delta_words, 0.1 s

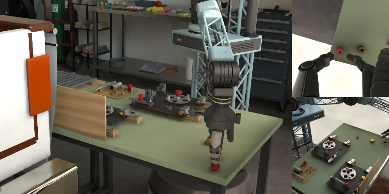R 248 616 1266, 0 100 0, 30 0 95, 38, tips 0 -32 176, 30 121 161, 0 29 178, -30 122 159. Base. Camera 674, 1 32 95, 100 -2 0

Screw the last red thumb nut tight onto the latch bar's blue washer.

R down 5 away 1 ccw 3 open 1t500500500i500504496m500500500r500503497 B500500500
